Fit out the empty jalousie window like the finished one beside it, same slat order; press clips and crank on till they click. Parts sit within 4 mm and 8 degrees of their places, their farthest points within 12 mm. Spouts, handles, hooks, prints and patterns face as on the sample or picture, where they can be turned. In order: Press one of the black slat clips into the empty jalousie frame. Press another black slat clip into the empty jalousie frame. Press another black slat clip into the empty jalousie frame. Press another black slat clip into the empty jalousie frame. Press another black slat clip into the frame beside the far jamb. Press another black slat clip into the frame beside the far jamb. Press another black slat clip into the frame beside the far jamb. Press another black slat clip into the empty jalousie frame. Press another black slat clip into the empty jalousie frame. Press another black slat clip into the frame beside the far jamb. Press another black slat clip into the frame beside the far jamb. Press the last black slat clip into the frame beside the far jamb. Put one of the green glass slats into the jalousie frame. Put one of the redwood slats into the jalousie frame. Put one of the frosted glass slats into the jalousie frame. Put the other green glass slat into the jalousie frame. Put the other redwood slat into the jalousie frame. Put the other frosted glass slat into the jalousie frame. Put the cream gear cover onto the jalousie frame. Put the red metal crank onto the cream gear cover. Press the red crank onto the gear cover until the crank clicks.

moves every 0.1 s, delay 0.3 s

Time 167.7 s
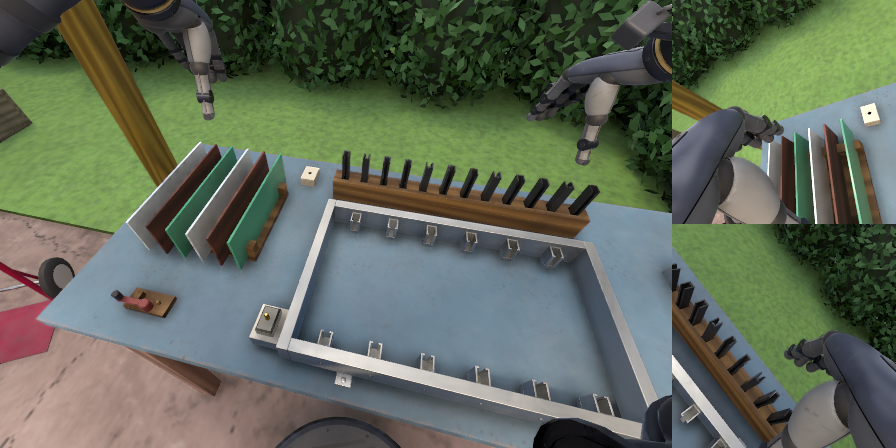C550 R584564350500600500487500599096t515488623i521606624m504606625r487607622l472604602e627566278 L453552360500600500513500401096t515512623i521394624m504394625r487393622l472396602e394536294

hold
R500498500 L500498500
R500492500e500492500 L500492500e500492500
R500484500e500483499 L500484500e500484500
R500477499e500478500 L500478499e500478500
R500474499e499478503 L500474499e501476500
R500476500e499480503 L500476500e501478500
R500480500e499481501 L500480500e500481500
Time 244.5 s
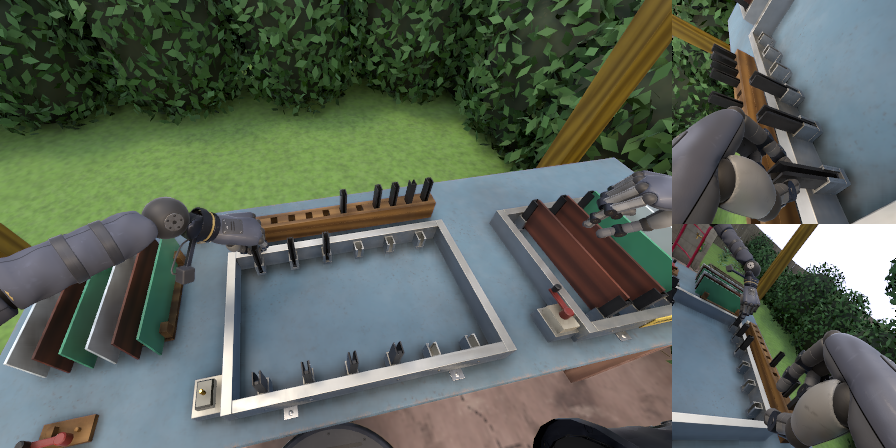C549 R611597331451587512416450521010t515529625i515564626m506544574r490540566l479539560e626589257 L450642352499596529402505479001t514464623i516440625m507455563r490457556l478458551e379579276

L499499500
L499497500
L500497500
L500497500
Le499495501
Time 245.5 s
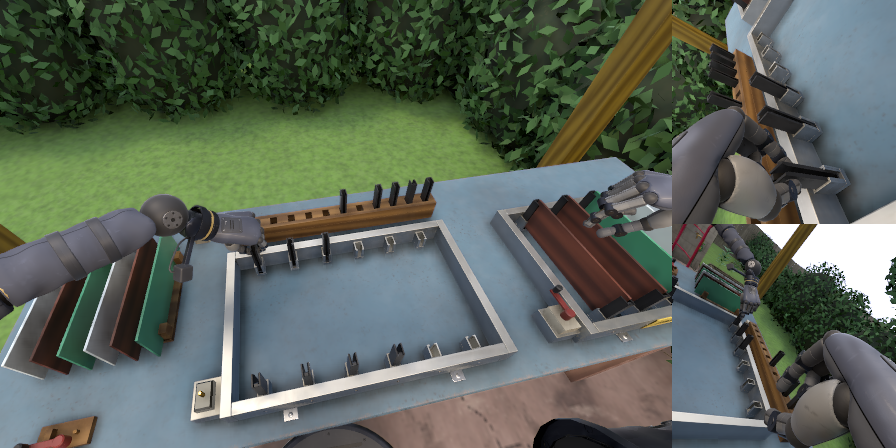C550 R611597331451587512416450521010t515529625i515564626m506544574r490540566l479539560e626589255 L450641350498596527402504480002t515465624i516441625m507455562r490457556l478458551e378578275

R470510532504496494500 L500499500t500502500i499498500
R466512537505496493500 L499491500t500503500i499497500
R465513538506495492500 L499481500i499498500
R464513538507495491500 L497473497500499499500
R463513538507495491500 L493468493500497499500t500502500m500500501r500500501
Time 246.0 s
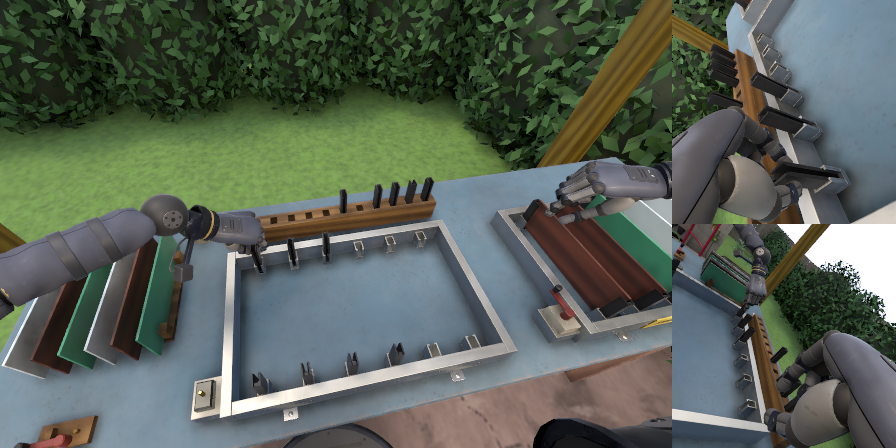C550 R600601343458590514411456514010t515529625i515564626m506544574r490540566l479539560e625589263 L450640350498596527402504479005t515467624i516438625m507455562r490457556l478458551e378578275

R463513538507494492500 L482467486500494499500t500502500m500500502r500502503l500501501
R463513538508494492500 L472468479500492498500t500502500i500499500m500501507r500502506l501502505
R463513538509494492500 L466472474500491498500m500501505r500501504l500501504
R463513538509495492500 L464474472500491498500m500501507r500500503l500501503
R464513538508495492500 L464475472500491498500m499500505r500500502l501502503
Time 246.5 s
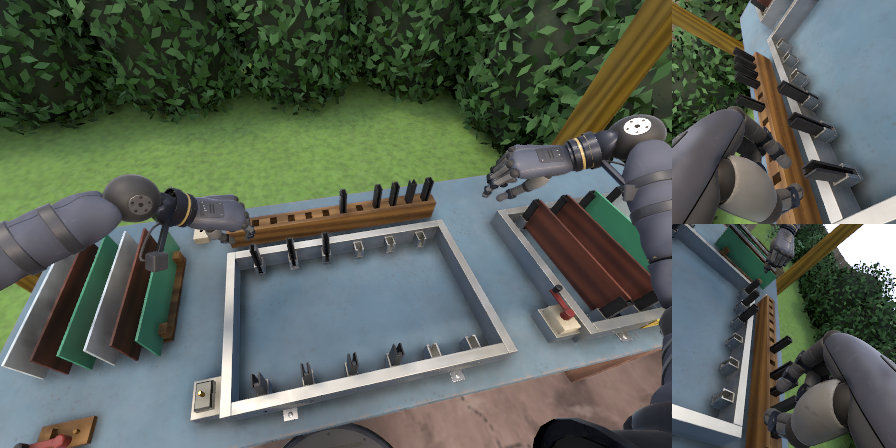C550 R581609365471593520404471499010t515529625i515564626m506544574r490540566l479539560e615591282 L445624346498596528404506473009t515470624i515436625m507455564r490459558l478459552e373571270

R465514537508495493500 L464475473500490497500m499500505r500500502l501501503
R465515537509495493500 L464476473500490497500r500500502
R466517535508495494500 L465477473500491498500m500500502r500500502
R472521529507496495500 L466481474501492499500r500500502l500500502
R480526520506497496500 L469488476501494499500r500500502
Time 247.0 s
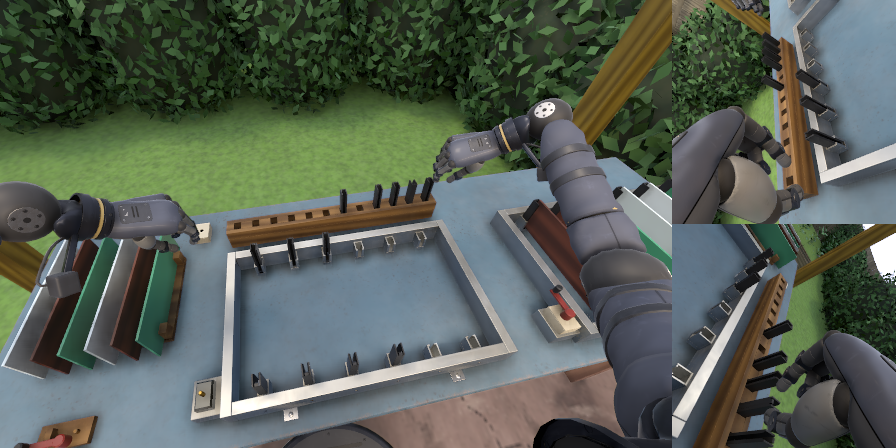C550 R563616384481593531402485487010t515529625i515564626m506544574r490540566l479539560e598591301 L427611333497596528410510458009t515471624i515435625m506457572r490459563l479462557e361562245

R491526510 L480499484500496499500
R498522504 L491507493500497499500
R500520501501500500500 L497507498
R500516500
R500508499
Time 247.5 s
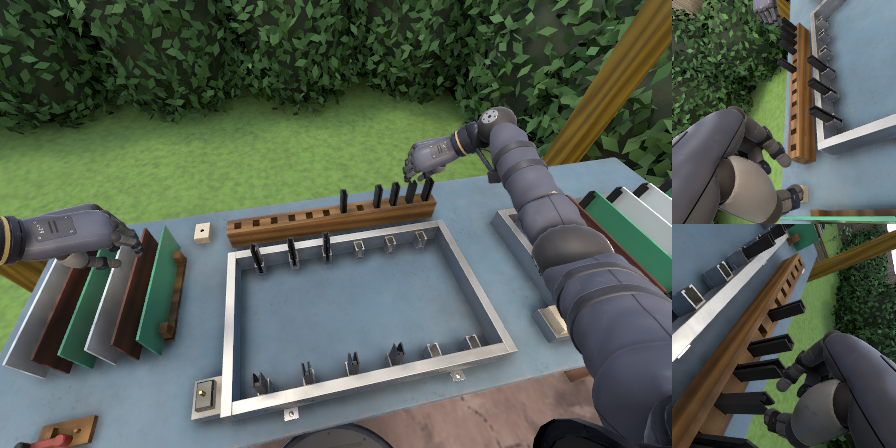C550 R550629399487591540402495478010t515529625i515564626m506544574r490540566l479539560e584590311 L410603320496596529417514445009t515471624i515435625m506457574r490459566l478461560e360553223

R500502499
hold
hold
Rt500506500i500496500
Ri500495500
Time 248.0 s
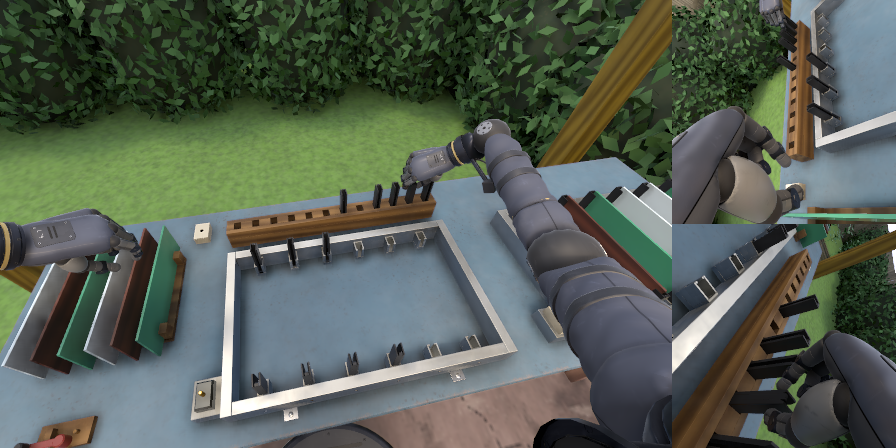C550 R550634398487590541402495478010t515529625i515564626m506544574r490540566l479539560e583592310 L409605319496596529418514445009t515471624i515435625m506457574r490459566l478461560e360552221

Rt500506500i501495500
Rt500502500i500498500
Rt500505498i501495498m500500499l500500499
Rt500510497i501490497m500500497r500500497l501500498
R500499500t501512496i502488496l501500497
R500491500t501512496m500500497r500500497
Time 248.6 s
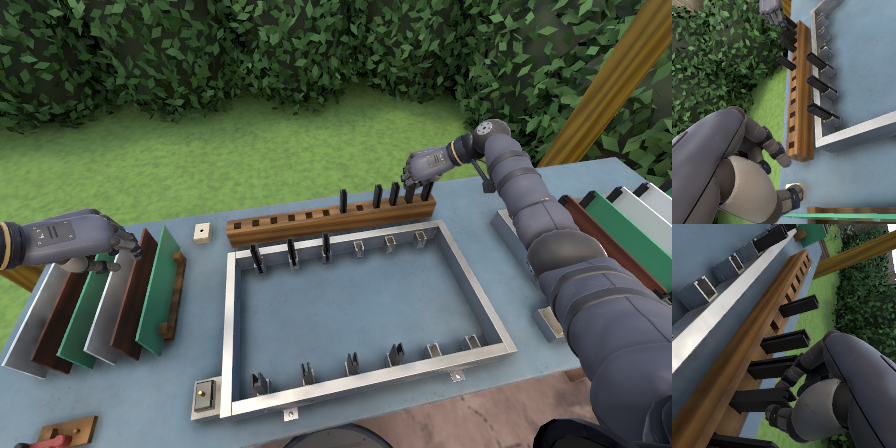C550 R550634398487590541402495478004t515533625i516561626m506544574r490540566l479539560e583592310 L409605319496596529418514445009t515471624i515435625m506457574r490459566l478461560e360552221

R500481500t502513496m500500497r500500497l501501497
R501473499t501512496m500500497r500500497
R502470495m500500497r500500497l501501498
R504474481m500500497r500500497l500500498e523503487
R507483464
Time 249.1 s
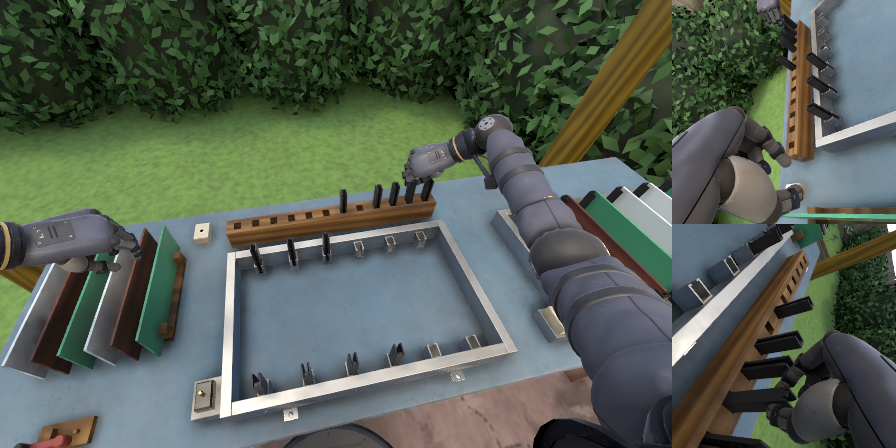C550 R550630398487590541402495478002t515535624i516560625m507544570r490540562l479539556e584591310 L409605319496596529418514445009t515471624i515435625m506457574r490459566l478461560e360552221

R510493454m500500497r500501497l500500498
R510499450
R509502449m500500497l500501498
R509503450
R510503450m500501498r499501499l500501499
